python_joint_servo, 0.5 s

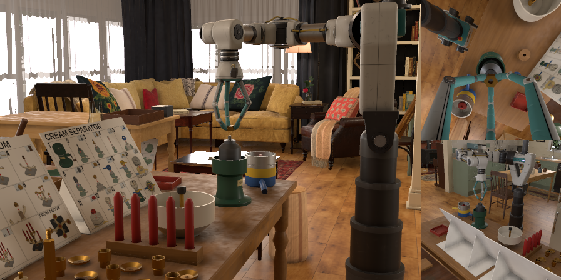R joints 93 42 -92 108 -89 89 -108, 450 -98 246, 0 0 -100, 99 -11 0, 25, tips 0 -19 198, 17 9 199, -16 9 199. Torso joints 408. Base. Camera 63 1535 457, 26 -95 -15, -96 -26 -1
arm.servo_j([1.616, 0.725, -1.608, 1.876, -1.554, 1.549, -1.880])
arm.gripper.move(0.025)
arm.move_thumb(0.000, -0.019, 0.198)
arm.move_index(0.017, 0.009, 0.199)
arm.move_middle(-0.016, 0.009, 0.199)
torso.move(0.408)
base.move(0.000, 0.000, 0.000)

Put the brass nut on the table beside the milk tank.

arm.servo_j([1.568, 0.505, -1.624, 1.858, -1.601, 1.519, -1.678])
arm.gripper.move(0.009)
arm.move_thumb(0.000, -0.006, 0.194)
arm.move_index(-0.003, 0.000, 0.192)
arm.move_middle(0.003, -0.002, 0.192)
